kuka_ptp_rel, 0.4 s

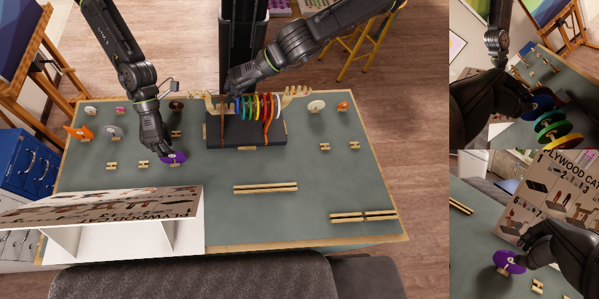R joints 66 45 -98 76 45 -22 63, 621 -221 115, 7 23 -97, 99 6 9, 15, tips 12 26 105, 20 53 106, 5 53 105, -8 34 55, -18 33 50. L joints 80 26 -103 89 105 -33 -34, 496 -39 205, 0 -10 -99, -10 99 -10, 1, tips 12 -31 104, 19 -45 105, 5 -45 105, -9 -36 47, -18 -35 43. Torso joints 911. Base. Camera 931 -64 710, -46 0 -89, -3 100 1

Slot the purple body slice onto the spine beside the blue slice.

R: GRIP(14.9)
L: PTP_REL {A1 -1.32, A2 -0.50, A3 0.09, A4 -1.14, A5 -0.27, A6 0.39, A7 -0.90}
L: GRIP(0.0)
